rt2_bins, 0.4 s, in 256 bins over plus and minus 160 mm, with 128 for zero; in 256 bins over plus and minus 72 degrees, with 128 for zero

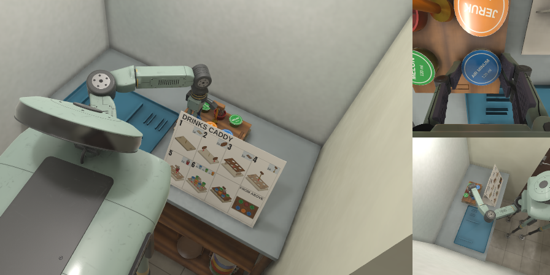R 729 -104 90, 0 0 -100, -99 17 0, 58. Base. Camera -225 -311 1219, 61 9 -79, 30 -94 13

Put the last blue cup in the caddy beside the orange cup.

0 128 128 127 128 128 128 101 128 128 128
